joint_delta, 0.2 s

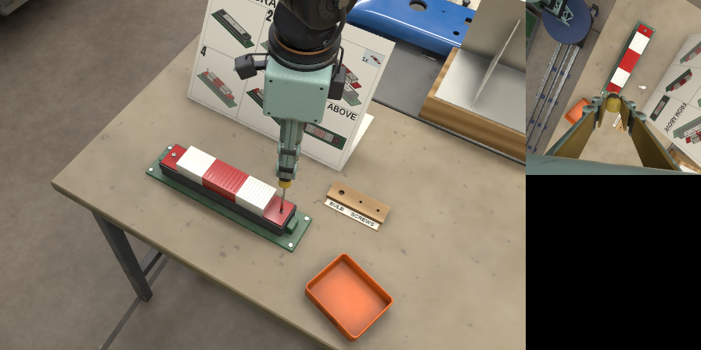R joints 25 34 100 0 46 45, 722 -327 237, -1 0 -100, 94 34 -1, 30. Torso joints 148. Camera 286 -509 890, 49 26 -83, 51 -86 3

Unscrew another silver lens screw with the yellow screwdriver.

R500500503502494288491
